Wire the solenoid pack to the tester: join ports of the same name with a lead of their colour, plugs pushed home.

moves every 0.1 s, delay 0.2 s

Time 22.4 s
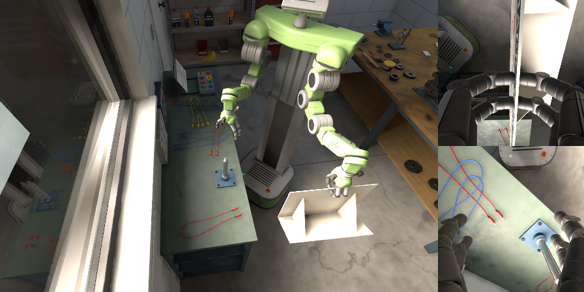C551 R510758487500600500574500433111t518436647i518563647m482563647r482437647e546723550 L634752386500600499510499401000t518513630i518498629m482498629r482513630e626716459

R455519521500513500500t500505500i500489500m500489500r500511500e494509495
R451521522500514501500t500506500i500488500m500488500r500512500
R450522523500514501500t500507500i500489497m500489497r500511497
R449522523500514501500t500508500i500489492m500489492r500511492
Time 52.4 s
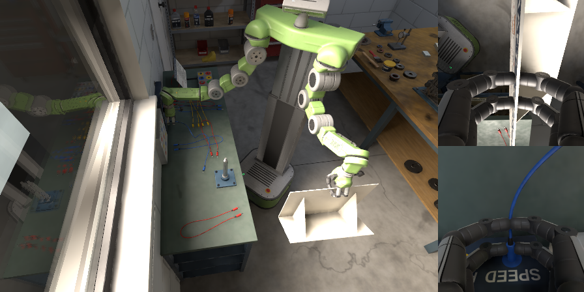C551 R415801546496600499510499400000t518494630i518505630m482510629r482489628e493732550 L634752386500600499510499401000t518513629i518498628m482498629r482513630e626716459

R497498501
R502498502
R503498502t500521483
Ri500469472
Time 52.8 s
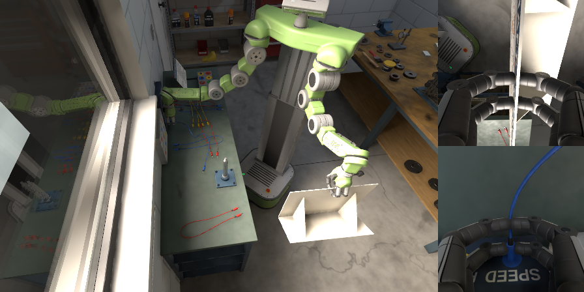C551 R415801546495600499510499400000t518494630i518505630m482510629r482489629e495733550 L634752386500600499510499401000t518513629i518498628m482498629r482513630e626716459

hold
hold
hold
Ri500470472
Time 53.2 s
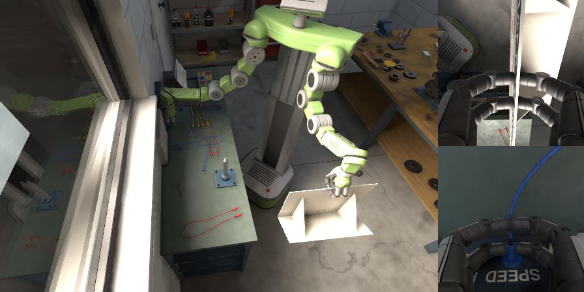C551 R415800546495600499510500401000t518494630i518505630m482510629r482489629e495734550 L633752386500600499510499401000t518513629i518498628m482498629r482513630e626716459

R502499501500501500500t501514488i500478481m500478483r500522484
Rt500499497i500497495m500494496r500506496
Rt500488500i500512500m500507501r500493501
Rt500487501i500514501m500509501r500491502
Rt500488502i500515502m500509501r500491502
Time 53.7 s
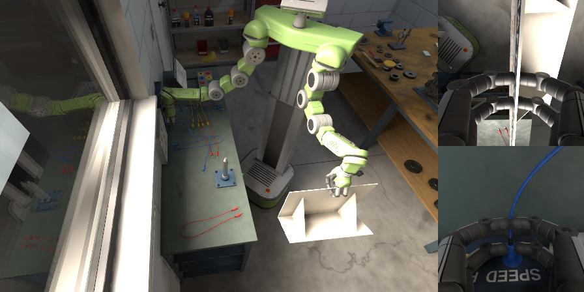C551 R415800546496600499509500400000t518492629i518506629m482511630r482488629e495733550 L633752386500600499510499401000t518513629i518498628m482498629r482513630e626716459

Rt500496501m500505501r500495501
Ri500502500m500501500r500499500
Rt500502500i500498500
Rt500501500
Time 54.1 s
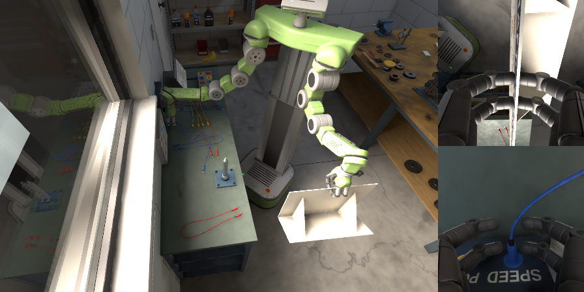C551 R415800546496600499509500400026t518479631i518522631m482520631r482480631e495734550 L633752386500600499510499401000t518513629i518498628m482498629r482513630e626716459

hold
R501497500
R503493500
R508489500
